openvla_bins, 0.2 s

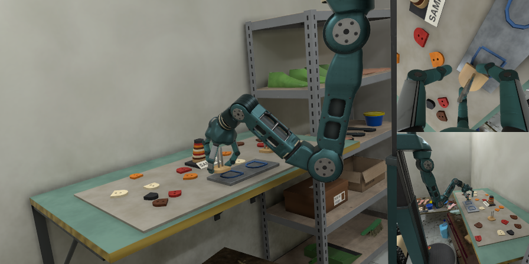R 56 102 1226, -13 87 48, 61 45 -65, 57, tips 0 -34 151, 33 19 152, -33 19 152. Base. Camera 409, -11 -97 -20

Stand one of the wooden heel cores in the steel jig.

147 127 137 127 127 127 73 128 128 128 128 128 128 128 128 128 128 128 128
